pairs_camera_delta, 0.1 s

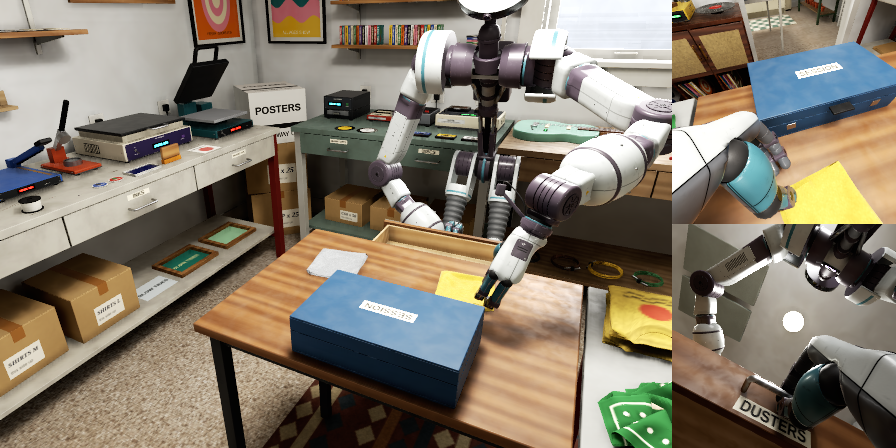R 403 57 1592, -36 20 -91, 8 -97 -24, 0, tips 20 52 151, 27 64 153, 6 60 152. L 346 147 1050, -18 62 76, 43 -65 63, 27, tips 21 -34 153, 30 -82 154, 5 -81 155. Base. Camera 1456, -2 -91 -42

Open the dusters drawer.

R: position x=+4 y=-4 z=+6 rotation rx=+0.2 ry=-0.1 rz=-0.1 thumb thumb_x=+6 thumb_y=+27 thumb_z=-12 index index_x=+2 index_y=-16 index_z=-7 middle middle_x=+0 middle_y=-5 middle_z=-3 | L: position x=+0 y=-1 z=+0 grip=+1 thumb thumb_x=+0 thumb_y=+0 thumb_z=+0 index index_x=+0 index_y=+0 index_z=+0 middle middle_x=+0 middle_y=+0 middle_z=-1 | base forward=+0 left=+0 turn_left=+0.0
